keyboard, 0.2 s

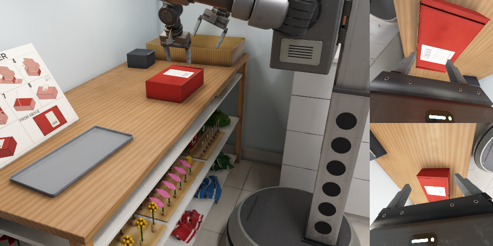R 91 335 1541, -42 91 -5, 85 38 -36, 110. L -29 374 1347, 12 94 31, -92 -2 39, 77. Base. Camera 1283, 0 44 90, 100 1 0

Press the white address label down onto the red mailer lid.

L> a8 r16 s46 k1 j3 z33
